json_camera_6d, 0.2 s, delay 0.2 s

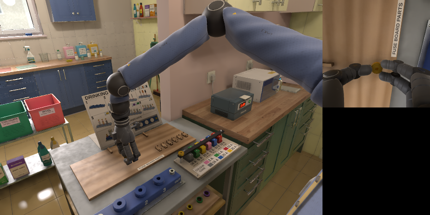R -153 229 861, 4 91 42, 63 30 -71, 17, tips 0 -21 158, 15 19 161, -15 17 160. Base. Camera 596, -4 -91 -41
{"arm": {"position": [-0.153, 0.229, 0.861], "rotation": [0.772, -0.290, 0.566, 0.635, 0.299, -0.712], "gripper": 0.017, "thumb": [0.000, -0.021, 0.158], "index": [0.015, 0.019, 0.161], "middle": [-0.015, 0.017, 0.160]}, "base": [0.000, 0.000, 0.000]}

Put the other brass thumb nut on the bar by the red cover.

{"arm": {"position": [-0.096, 0.171, 0.862], "rotation": [0.608, -0.348, 0.714, 0.793, 0.221, -0.567], "gripper": 0.001, "thumb": [0.000, -0.012, 0.154], "index": [0.015, 0.011, 0.157], "middle": [-0.015, 0.011, 0.157]}, "base": [0.000, 0.000, 0.000]}
